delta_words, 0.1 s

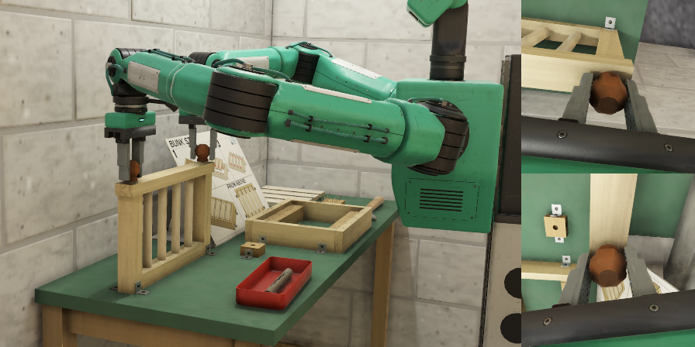R -131 231 1716, 0 100 0, -99 0 11, 35. L -249 231 1408, 0 100 0, -41 0 -91, 33. Camera 475, 1 16 99, 100 -3 0

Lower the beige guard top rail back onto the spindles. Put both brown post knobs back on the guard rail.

R right 1 down 1 tipaway 0 open 17 L left 1 down 2 tipaway 0 open 22
